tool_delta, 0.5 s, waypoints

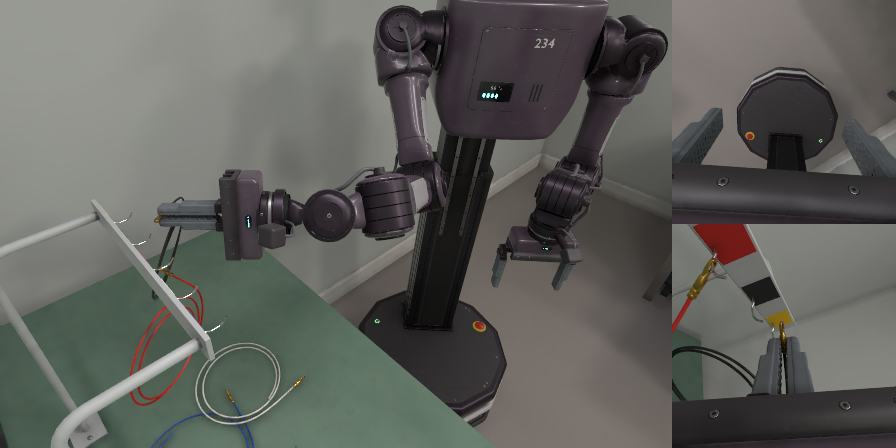R -210 350 466, -100 0 -2, -1 -96 27, 5. L 391 622 627, 0 100 0, -100 0 5, 110. Camera 741, 1 61 79, 100 -2 0

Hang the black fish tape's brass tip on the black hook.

R502491504500500500495 L500501500500500500500
